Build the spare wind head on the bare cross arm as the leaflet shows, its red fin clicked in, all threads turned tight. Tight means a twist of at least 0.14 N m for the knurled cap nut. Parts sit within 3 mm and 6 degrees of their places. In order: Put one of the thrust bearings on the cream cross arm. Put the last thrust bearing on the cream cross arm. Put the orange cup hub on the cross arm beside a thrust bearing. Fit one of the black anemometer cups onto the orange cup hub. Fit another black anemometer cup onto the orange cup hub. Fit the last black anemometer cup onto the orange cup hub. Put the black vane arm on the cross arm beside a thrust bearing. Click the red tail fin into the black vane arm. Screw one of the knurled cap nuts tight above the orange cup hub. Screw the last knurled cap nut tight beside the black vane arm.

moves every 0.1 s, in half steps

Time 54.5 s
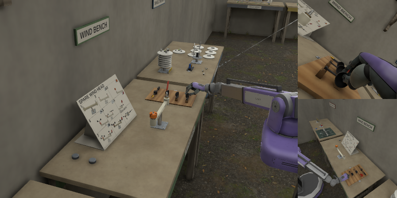C525 R573713733435574520430432523000t515541621i524556621m505553622r492528566l483531557e631688697

R500476500
R500474498500502500500
R498470491500506500500r499501498
R492468478498512498500
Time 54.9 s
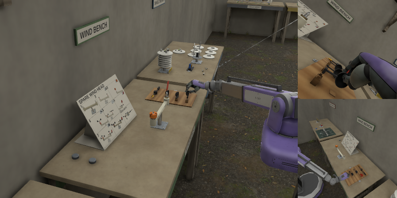C525 R573708732436574521431433526000t515541621i524556621m506553622r492529565l483531556e631684695

R485468461497518493500
R479468441496524487500
R473470426493528482500
R467472414490530480500
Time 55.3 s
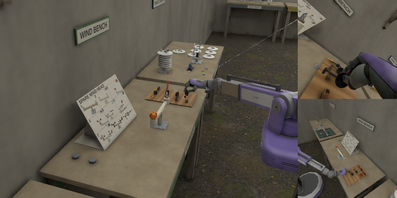C525 R568703721447580528430441540000t515541621i524556621m506553622r492529564l483531556e625675679

R466474410486530477500t501513494i498491497m500494497
R464474408486530477500t502515494i498490497m500493497
R465474406486530477500t502517492i498489496m500492496
R463472405483532481500
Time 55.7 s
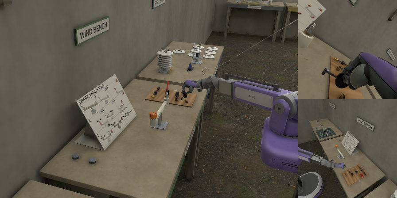C525 R562699703467590528432456559000t515541621i524554621m506553622r492529564l483531556e613663656

R462472401483532483500
R462472397485534485500i497491497
R463472395486534487500
R463470395490536490500
